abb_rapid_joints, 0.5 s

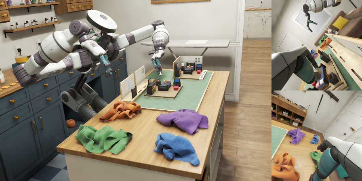R joints 133 99 -60 116 -97 93 -145, 522 -605 300, 1 1 -100, 93 -36 1, 119, tips 21 -14 152, 30 130 154, 6 130 155. L joints 150 54 -113 130 90 -18 -11, 616 -7 130, 35 -32 -88, -5 93 -36, 5, tips 21 -41 153, 24 -77 155, 9 -56 78. Torso joints 276. Base. Camera 1311 -1730 670, -44 83 -34, 90 44 -7
T_ROB_R: MoveAbsJ [132.9,99.3,-60.4,116.3,-97.1,92.6,-144.7], vmax, fine, tool0;
T_ROB_R: g_MoveTo 119.0;
T_ROB_R: Set_thumb [21.3,-13.6,151.9];
T_ROB_R: Set_index [29.9,129.6,153.6];
T_ROB_R: Set_middle [5.8,130.3,154.5];
T_ROB_L: MoveAbsJ [149.6,53.7,-112.7,129.7,90.1,-18.3,-11.4], vmax, fine, tool0;
T_ROB_L: g_MoveTo 4.9;
T_ROB_L: Set_thumb [20.9,-41.2,153.1];
T_ROB_L: Set_index [23.5,-76.7,154.6];
T_ROB_L: Set_middle [8.9,-56.4,78.2];
Set_torso [276.0];
Set_base [0.0,0.0,0.0];

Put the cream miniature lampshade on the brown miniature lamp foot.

T_ROB_R: MoveAbsJ [132.9,99.3,-60.3,116.4,-97.1,92.6,-144.7], vmax, fine, tool0;
T_ROB_R: Set_thumb [21.2,-13.5,151.9];
T_ROB_L: MoveAbsJ [147.1,55.9,-113.2,133.0,80.6,-17.1,-4.7], vmax, fine, tool0;
T_ROB_L: g_MoveTo 0.0;
T_ROB_L: Set_thumb [22.1,-49.8,150.4];
T_ROB_L: Set_index [24.5,-68.1,152.0];
T_ROB_L: Set_middle [8.9,-56.4,78.1];
Set_base [-0.1,-0.2,0.0];
